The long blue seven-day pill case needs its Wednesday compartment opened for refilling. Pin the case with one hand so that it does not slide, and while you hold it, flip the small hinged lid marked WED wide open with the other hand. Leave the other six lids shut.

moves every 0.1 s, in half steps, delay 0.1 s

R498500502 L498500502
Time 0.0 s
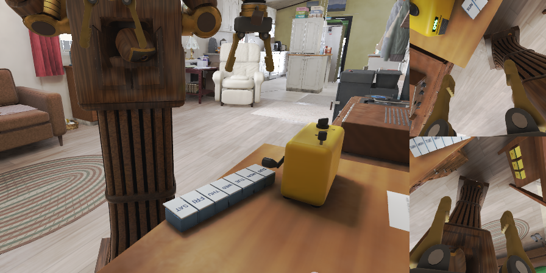C519 R452502399500600500402500479100e378432405 L529517434499600502402500480100e483406464

L501498504e523504480
R501498504 Le550494498
L501498504e573486513
Le582488518
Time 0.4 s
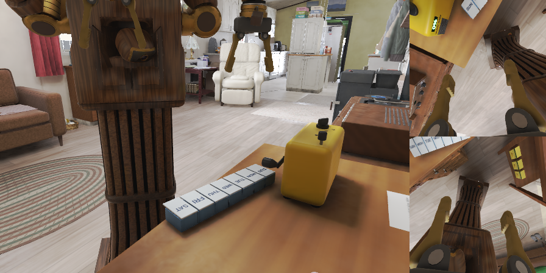C519 R452502399500600500402500479100e377432405 L529517434499600502402500480100e486405465

Le581492516
Le581496512
Le580500508
L500498502e578506504
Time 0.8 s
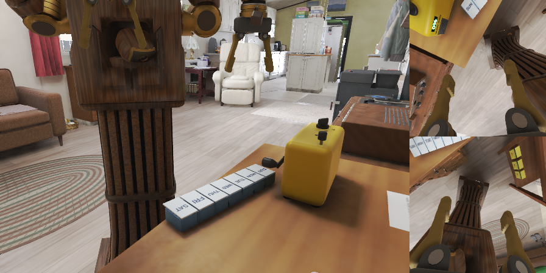C519 R452502399500600500402500479100e377432405 L529517434499600502402500480100e499401473

R505510507493504495500 L498502488500490498500e553512476
R512524510486510488500 L497508470501478496500e521520440
R522544515476518477500 L497516440505460493500e486532397
R533562517469526468500 L493522416507446491500e464548368
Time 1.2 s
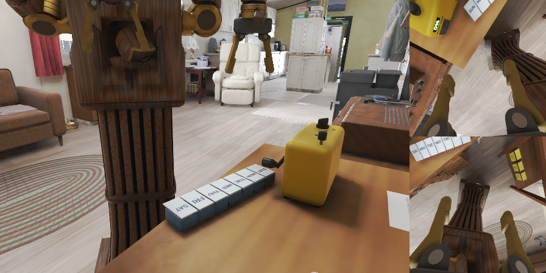C519 R453504399502600497402501481100e377432406 L529517432500600502403500475100e507401476

R541572520466530461500 L491530400506436489500
R546574521467530458500 L488534397504432487500
R546574521469528456500 L486538397502432486500e447580366
R548576521473528456500e568534482 L482540398500432484500e453588376
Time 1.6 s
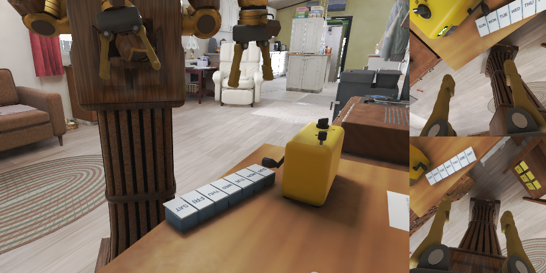C519 R460517402522594474402522498100e381429408 L528523414506600508421509439100e499408458

R549576519475526455500e571566463 L480544398500432484500e469590387
R553576516479526457500 L477546400500432484500e486594397
R556572510481526456500 L473550403499432482500e497598403
R559570505483524456500 L470554410497430480500e503602411
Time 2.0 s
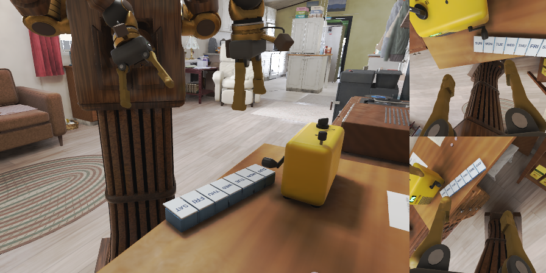C519 R468530404538581456411546507100e394435405 L524531396511599512453516413100e491419441

R561568499485524456500 L463560417495430481500e503606417
R562566495487522455500 L460564421495432479500e506614420
R563562486489522457500 L455570428495432479500e505620426
R565558478491520457500 L450574437493432479500e504626433
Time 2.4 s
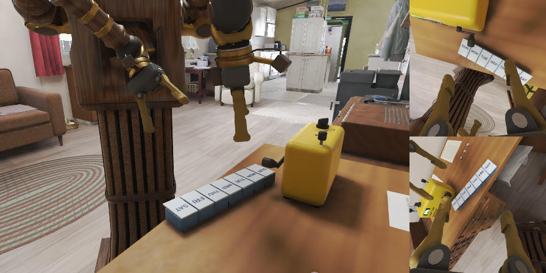C519 R478541403549568445425565513100e407456399 L519540383517597516488518402100e489433430

R566552470494520458500 L442578450492432477500e503630441
R567546461496518460500 L437580461490434477500e502632447
R568538453498518462500 L439574473490434475500e504626457
R566530445499516464500 L447566484488434476500e505620465
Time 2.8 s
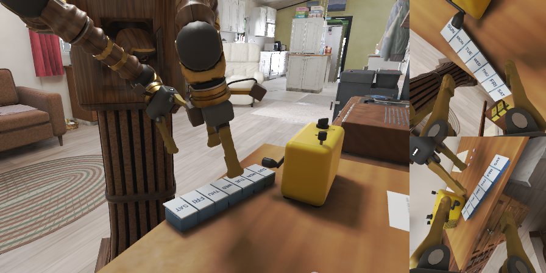C519 R489550399557552436445582518100e413475398 L509553372522595521529514405100e487450421

R561522446500516464500 L457552494490442477500e509604476
R551514450503514465500 L466540501491454481500e509590482
R538506458503512469500 L479522505494472487500
R527502466505508477500
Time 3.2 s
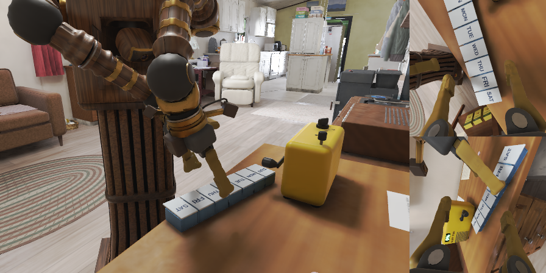C519 R501555389561539431468592524100e415487399 L501564369528593525563502422100e486462418

R515500478502506486500 L497500507498496498500
hold
hold
hold
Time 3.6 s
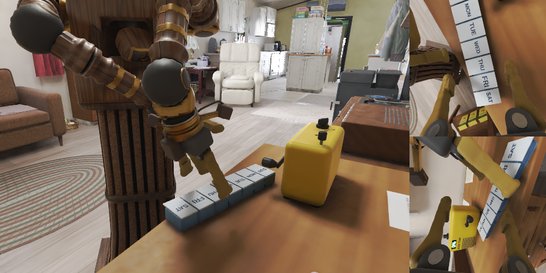C519 R504555385562534429477594526100e415492400 L500565370529593525566500425100e486464417

hold
hold
hold
R501498504 L499496508
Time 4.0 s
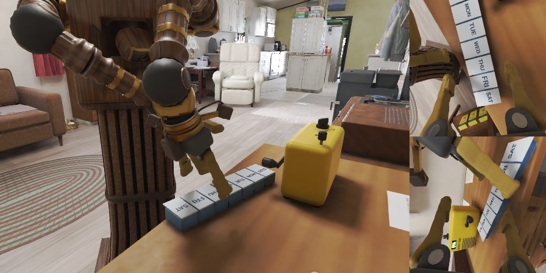C519 R504555385562534429477594526100e415492400 L500565370528593525566500425100e486463417

hold
hold
R499498504
hold
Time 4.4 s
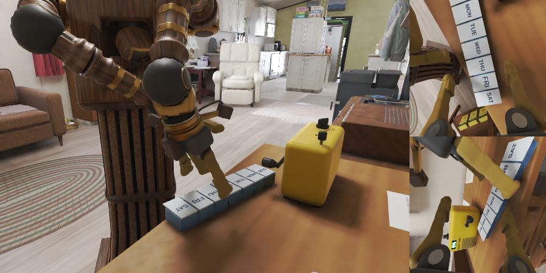C519 R504555385562534429477594526100e415492400 L500565370528593525566500425100e486463418

hold
R504508497 L501514504500500500486
R509520493 L502530502
R512530488500498500500 L504544501
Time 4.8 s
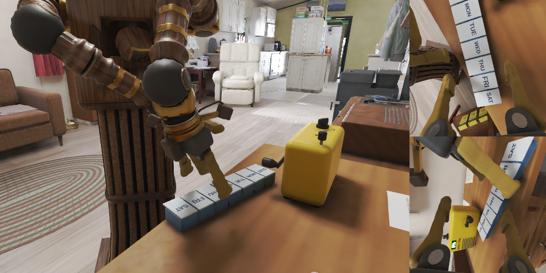C519 R504556385562534429477594526100e415492400 L500566370528593525566500425094e486464417

R514530488 L504546501498498500500
R513524490 L503540504
R511516492 L501530506
R506510497 L501516506
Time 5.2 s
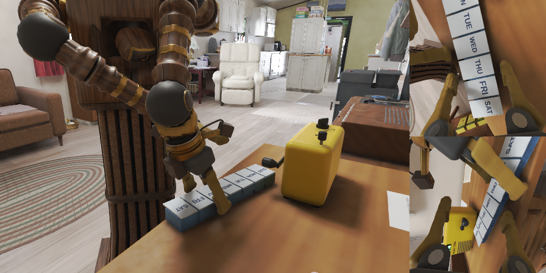C519 R507561382562534430477594525100e417496401 L501573369528593525566500425086e487471416

R502502500
hold
L499496506500500500460
R500498502 L499496506500500500460
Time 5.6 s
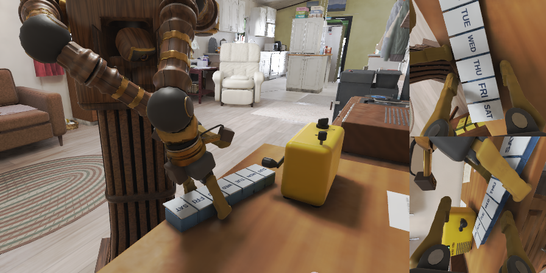C519 R508562382562534430477594525100e417496402 L501576369528593525567500425086e487474416

L499496508500500500460
L499496508498502500466
hold
hold
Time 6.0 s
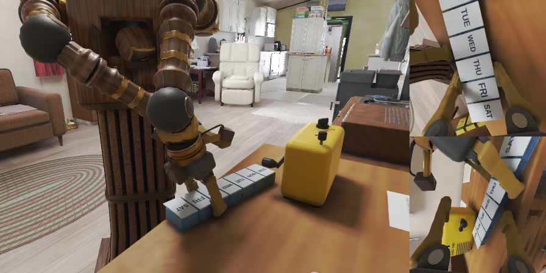C519 R508562381562534430477594526100e417496402 L501576369528593525566500425058e487474416

L497498507500500502500
R505500495 L499502506
R512500488 L499506506
R516500485 L499510506
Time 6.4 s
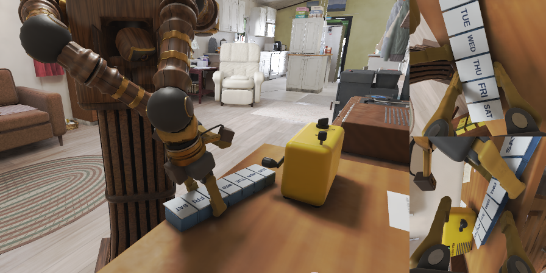C519 R508562381562534430477594526100e417496402 L501576369528593525566500425058e487474416

R514500486 L499514508
R509498491
R503494495
R500488500
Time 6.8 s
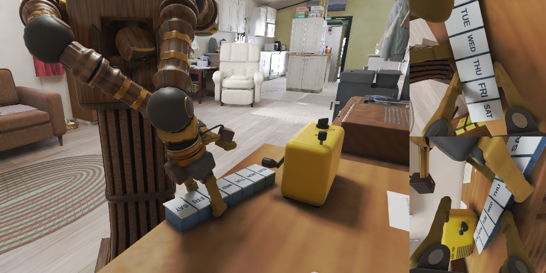C519 R510562379562534430477594525100e418497403 L501576369528593525566500425058e487474416

R500484502
R500480502
R500478500
R504470497
